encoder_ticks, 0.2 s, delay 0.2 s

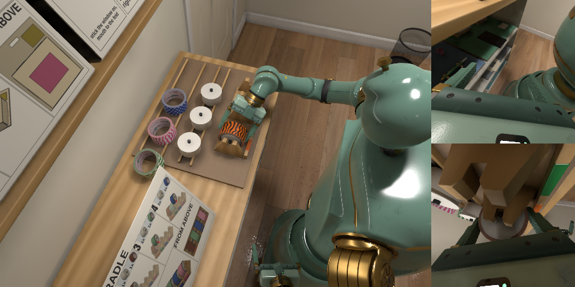R joints 29 37 -19 123 -141 96 94, 460 -143 928, 29 64 -71, -92 -3 -40, 94. L joints -35 65 -23 132 112 -12 88, 217 160 796, 35 -81 -47, -93 -37 -4, 110. Torso joints 295. Camera 306 414 1823, 19 -47 -86, -94 -35 -1
2376,2472,1831,3442,441,3138,3114,94,1652,2792,1787,3544,3319,1911,3051,110,295

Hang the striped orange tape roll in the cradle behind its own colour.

2377,2470,1826,3444,436,3139,3118,110,1652,2791,1787,3544,3320,1910,3050,110,295
